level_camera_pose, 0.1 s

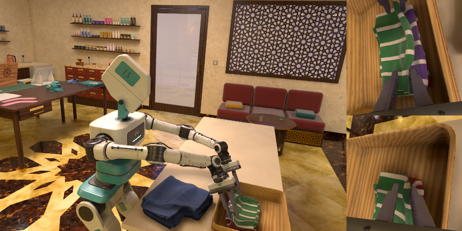R 325 790 997, 39 83 -39, -81 51 28, 26. L 382 788 1162, 33 80 -51, -81 51 29, 26. Base. Camera 857, 1 30 95, 100 -5 0
R581697499539583461419551528026 L596697540533580449419551529026 B500500500

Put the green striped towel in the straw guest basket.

R581697500538584461418550528026 L595697540532580449418550528026
